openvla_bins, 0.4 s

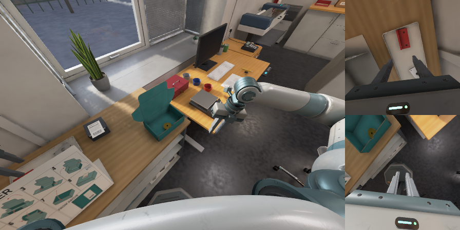R 209 80 609, -18 65 74, 98 17 9, 22. L -764 263 605, 1 62 79, -60 -63 50, 71. Base. Head -9 52. Camera 756, 0 -61 -79

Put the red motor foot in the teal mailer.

128 128 128 128 128 128 43 93 156 139 127 122 120 141 128 128 128 128 128
